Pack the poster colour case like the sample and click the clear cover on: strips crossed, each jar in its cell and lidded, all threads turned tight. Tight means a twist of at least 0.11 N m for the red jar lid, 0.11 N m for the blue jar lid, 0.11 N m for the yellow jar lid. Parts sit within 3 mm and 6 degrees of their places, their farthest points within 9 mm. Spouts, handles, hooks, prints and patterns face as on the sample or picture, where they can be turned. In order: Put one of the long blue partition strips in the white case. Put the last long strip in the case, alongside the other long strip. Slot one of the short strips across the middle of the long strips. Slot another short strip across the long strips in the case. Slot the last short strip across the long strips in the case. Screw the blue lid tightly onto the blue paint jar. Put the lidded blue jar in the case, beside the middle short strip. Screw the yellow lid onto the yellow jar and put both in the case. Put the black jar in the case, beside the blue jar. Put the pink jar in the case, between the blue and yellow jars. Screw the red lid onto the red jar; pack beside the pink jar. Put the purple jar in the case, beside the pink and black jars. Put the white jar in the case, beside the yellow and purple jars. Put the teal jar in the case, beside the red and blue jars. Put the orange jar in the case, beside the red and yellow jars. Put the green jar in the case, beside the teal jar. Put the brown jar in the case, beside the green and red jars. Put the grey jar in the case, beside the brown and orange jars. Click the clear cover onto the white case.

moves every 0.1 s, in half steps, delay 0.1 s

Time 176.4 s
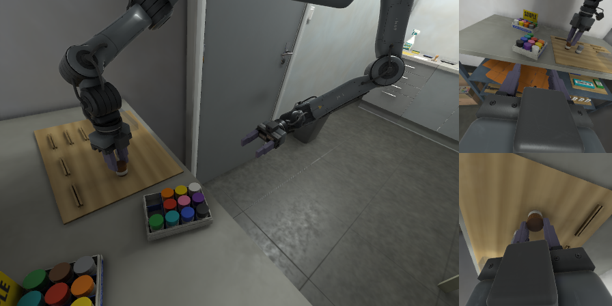C540 R430622368500600500461500408032e446524435 L531607386427521435434500575060e638544433

R503466499
R505450493
R515444485
R536454463
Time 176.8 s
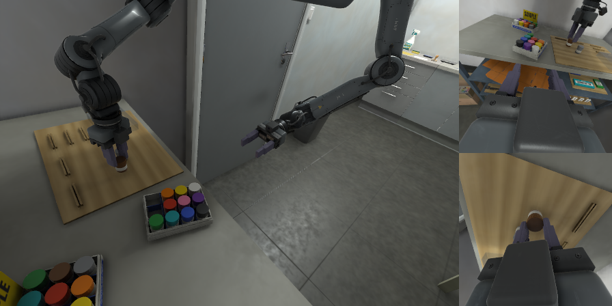C540 R431615367500600500461500408032e444523436 L531607386427521435434500575060e638544433

R558470440e531510453
R573486427
R574494423
R574498423
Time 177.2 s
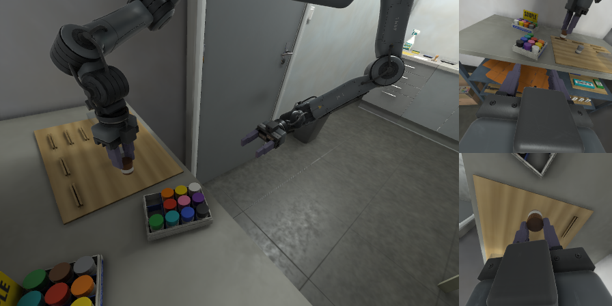C540 R443608356500600500461500408032e449524427 L531607386427521435434500575060e638544433

R574500423
R573502427
R565504434
R543508455
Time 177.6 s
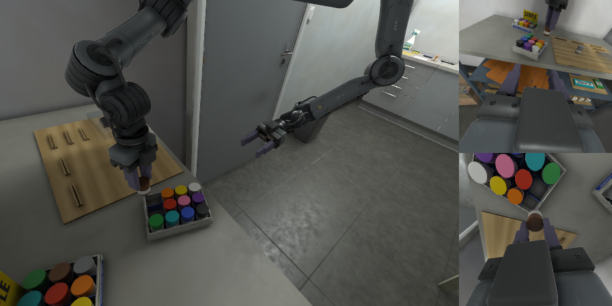C540 R459608339500600501461501408032e461523411 L531607386427521435434500575060e638544433

R521514476
R506512492
R503508497
hold
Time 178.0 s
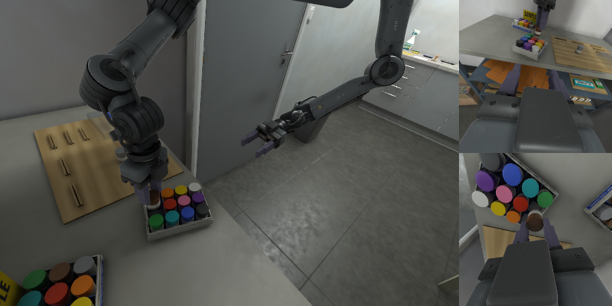C540 R465610332500600501461501408032e467522405 L531607386427521435434500575060e638544433

hold
hold
R497510501
R497522501
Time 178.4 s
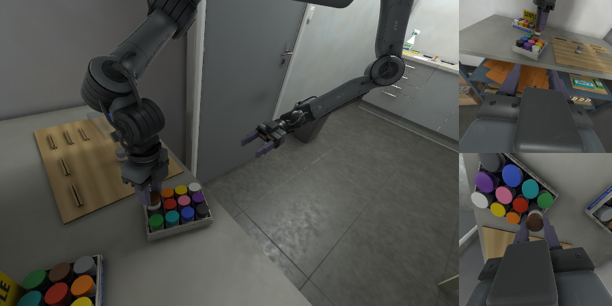C540 R465611332500600500461500408032e467522405 L531607386427521435434500575060e638544433

R500532500
R500538500
R500536500
R500528500
